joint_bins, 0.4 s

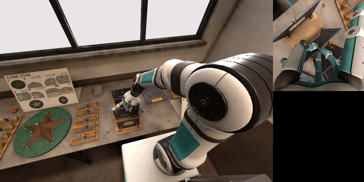R joints -9 -3 138 32 46 -14, 394 149 139, 0 39 -92, 100 -1 0, 10, tips 0 -13 144, 111 -36 131, 8 10 144, -8 10 144, -110 -36 132. Torso joints 628. Base. Camera 16 169 750, 63 -15 -76, -23 -97 0

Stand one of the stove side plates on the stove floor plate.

127 133 130 132 122 124 29 128 122 131 130 127 126 131 132 131 125 132 131 126 127 126 128 128 128 128
